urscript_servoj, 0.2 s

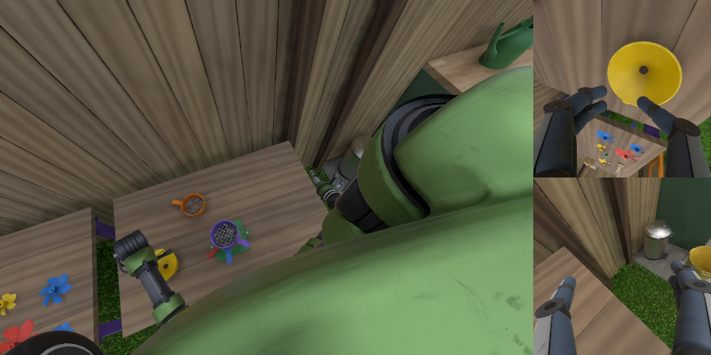R joints 71 -26 98 72 -64 21, 316 -484 125, 55 -59 -60, -78 -62 -10, 126, tips 0 -75 146, 12 74 147, -12 74 147. L joints 12 -16 109 -19 -112 -12, 354 336 128, 30 24 -92, -95 6 -30, 41, tips 0 30 145, 12 -29 146, -12 -28 146. Torso joints 722. Base. Camera 85 -30 987, 39 -22 -90, -49 -87 0
servoj([1.2462, -0.4528, 1.7175, 1.2617, -1.1108, 0.3657]) # right
rq_move(0) # right
set_thumb([0.000, -0.075, 0.146]) # right
set_index([0.012, 0.074, 0.147]) # right
set_middle([-0.012, 0.074, 0.147]) # right
servoj([0.2099, -0.2730, 1.9025, -0.3233, -1.9577, -0.2157]) # left
rq_move(172) # left
set_thumb([0.000, 0.030, 0.145]) # left
set_index([0.012, -0.029, 0.146]) # left
set_middle([-0.012, -0.028, 0.146]) # left
set_torso([0.722])
set_base([0.000, 0.000, 0.0000])

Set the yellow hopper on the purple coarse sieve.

servoj([1.2456, -0.4529, 1.7175, 1.2618, -1.1100, 0.3657]) # right
servoj([0.2600, -0.1699, 1.7339, -0.5172, -1.9397, -0.4225]) # left
set_index([0.012, -0.028, 0.146]) # left
